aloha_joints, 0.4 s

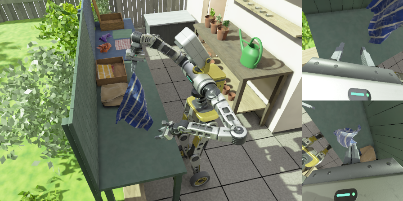R joints 129 9 -88 55 110 -108 -22, 486 -50 1366, 22 4 -97, 93 -30 20, 1. L joints 60 87 -71 129 81 -34 6, 422 237 1043, 55 -50 -67, -63 -78 6, 50. Torso joints 482. Base. Camera 710 1070 2112, -21 -72 -66, -95 31 -3
[1.052, 1.515, -1.247, 2.253, 1.409, -0.601, 0.097, 0.45, 2.257, 0.158, -1.527, 0.953, 1.919, -1.892, -0.390, 0.01, 0.482, 0.000, 0.000, 0.000]

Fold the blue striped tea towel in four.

[1.032, 1.516, -1.261, 2.245, 1.420, -0.548, 0.054, 0.45, 2.241, 0.149, -1.496, 0.936, 1.889, -1.910, -0.634, 0.00, 0.482, 0.000, 0.000, 0.000]
